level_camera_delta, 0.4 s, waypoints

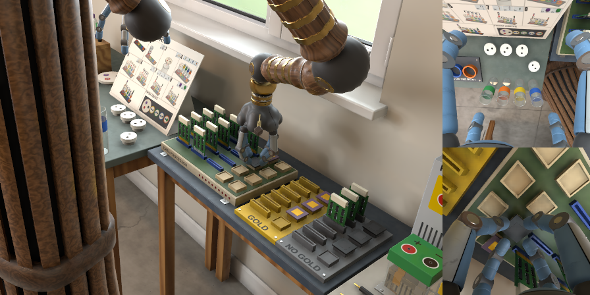R 143 756 1257, 1 100 0, -62 0 78, 40, tips 0 -29 179, 29 0 179, 0 30 179, -30 0 179. L -259 494 1533, 0 100 3, 100 0 -7, 195, tips 0 110 179, 110 0 179, 0 -110 179, -110 0 179. Base. Camera 791, 2 50 86, 100 -5 0

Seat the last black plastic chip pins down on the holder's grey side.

R499507501500500500499t500500500i500500500m500499500r501500500 B500500500
